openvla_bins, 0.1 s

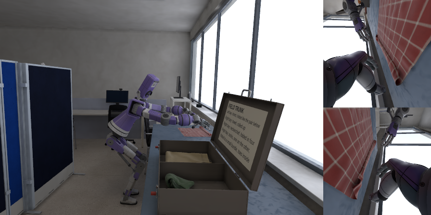R 475 210 2165, 80 58 12, 4 -25 97, 61, tips 14 9 124, 21 86 125, 4 85 125, -12 86 122. L 450 169 2485, 80 58 15, -14 -6 99, 62, tips 15 -9 124, 21 -85 125, 4 -85 125, -13 -86 122. Base. Camera 543, 3 -99 -12

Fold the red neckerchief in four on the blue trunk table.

124 126 126 134 134 136 172 128 128 128 128 128 128 128 128 128 128 128 128 124 126 128 121 121 133 172 128 128 128 128 128 128 128 128 128 128 128 128 128 128 128
